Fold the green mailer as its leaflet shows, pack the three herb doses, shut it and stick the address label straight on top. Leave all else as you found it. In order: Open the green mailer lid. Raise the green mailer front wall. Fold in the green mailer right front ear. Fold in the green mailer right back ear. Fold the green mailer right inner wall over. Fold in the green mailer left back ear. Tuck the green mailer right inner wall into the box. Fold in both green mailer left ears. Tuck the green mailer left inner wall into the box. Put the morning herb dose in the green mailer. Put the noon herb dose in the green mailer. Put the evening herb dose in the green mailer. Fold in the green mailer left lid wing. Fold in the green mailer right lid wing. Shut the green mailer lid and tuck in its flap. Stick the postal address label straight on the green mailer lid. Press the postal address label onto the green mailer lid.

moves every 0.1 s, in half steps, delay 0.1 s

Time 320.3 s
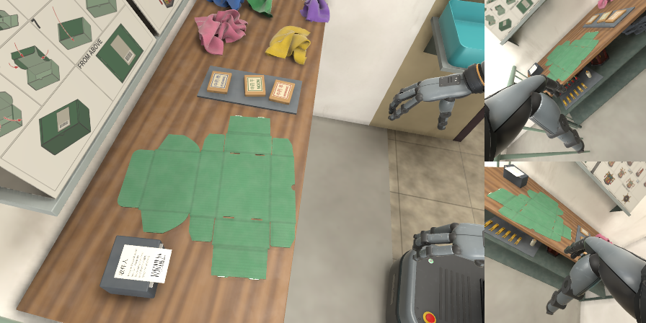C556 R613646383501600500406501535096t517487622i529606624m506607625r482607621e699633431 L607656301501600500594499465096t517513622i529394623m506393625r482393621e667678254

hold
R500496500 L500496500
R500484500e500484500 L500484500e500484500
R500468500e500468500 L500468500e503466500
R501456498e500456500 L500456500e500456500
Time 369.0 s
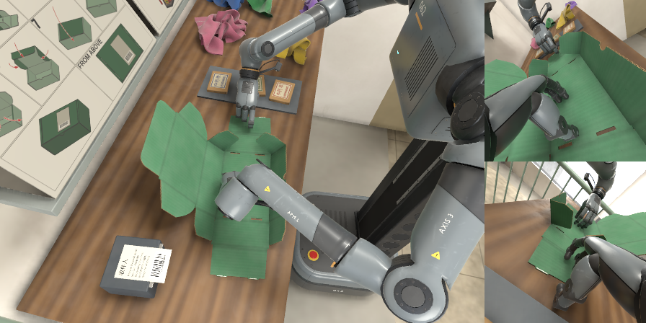C556 R509698428498599489483489402033t517512611i527580612m506544575r487541567e587629493 L499696352498600501507502400062t517492624i527416625m506413625r484413621e570633279

R495508496
R495506494
R495506489 Li500497500m500505501
R497506488
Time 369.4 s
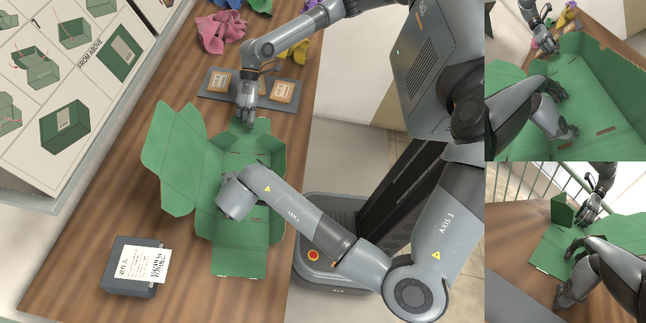C556 R509699428498599490483489402033t517512610i527580612m506544575r487541567e587629493 L499696352498600501508501400062t517492624i527415625m506413625r484413621e570633279

R497506488 Li500496500
R495506489 Lt500491500
R496506492 Li500496500
Li500496499
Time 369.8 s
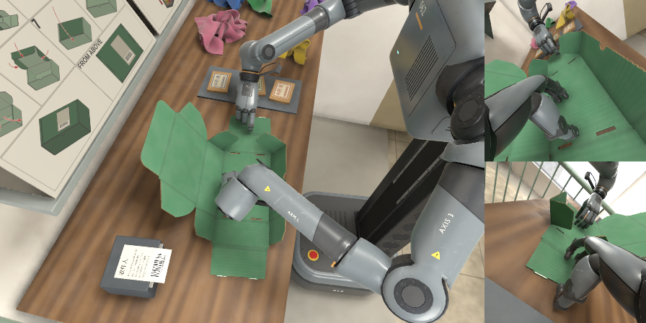C556 R509699426498599490483490402033t517512610i527580612m506544575r487541567e586630492 L499696352498600501507501400062t517492624i527415625m506413625r484413621e570633279

Rt500501500 Li500495499m500506501
R495506496 Li500497499
Li500501500
R496504495 Li500503501m500506501
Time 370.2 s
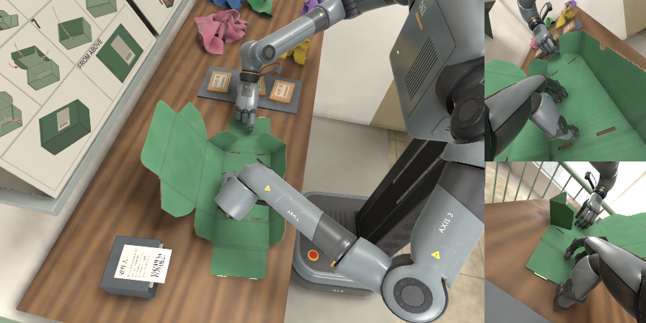C556 R509699425498599490483490402033t517513610i527580612m506544575r487541567e586630492 L499696352498600501508501400064t517493624i527411624m506413625r484413621e570633279

R496504492
R495504489t501500500
R495504486
R496506485498498499500 Li500502500
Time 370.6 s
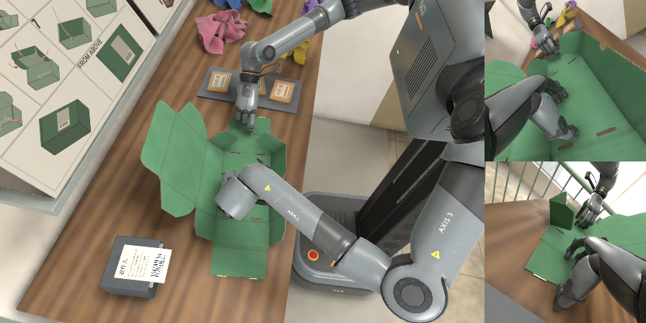C556 R509699425498599490483490402034t517512610i527580612m506544575r487541567e586630492 L499696352498600501508501400063t516493624i527413625m506414625r484413621e570633279

R497506488
L501532491
Rt500503499 Lt501491499
hold
Rt500504499 Lm500504501
hold
